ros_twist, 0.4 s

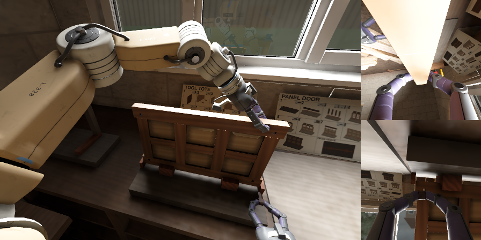R 448 -71 96, 91 28 -31, -30 95 -4, 9, tips 0 -11 145, 0 14 146. L 530 1 349, 25 -67 -70, 96 25 10, 19, tips 0 17 145, 0 -18 145. Base. Head 29 34. Camera 96 42 608, 72 39 -57, 48 -88 0

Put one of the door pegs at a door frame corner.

right_twist: {linear: {x: 0.062, y: 0.045, z: -0.001}, angular: {x: 0.08, y: -0.06, z: -0.10}}
right_gripper: {position: 0.000}
right_thumb: {thumb_x: 0.000, thumb_y: 0.000, thumb_z: 0.000}
right_index: {index_x: 0.000, index_y: 0.000, index_z: 0.000}
left_twist: {linear: {x: 0.002, y: 0.000, z: -0.001}, angular: {x: 0.00, y: 0.00, z: 0.00}}
left_gripper: {position: 0.004}
left_thumb: {thumb_x: 0.000, thumb_y: 0.000, thumb_z: 0.000}
left_index: {index_x: 0.000, index_y: 0.000, index_z: 0.000}
cmd_vel: {linear: {x: 0.000, y: 0.000}, angular: {z: 0.000}}
head: {pan: 0.00, tilt: 0.00}
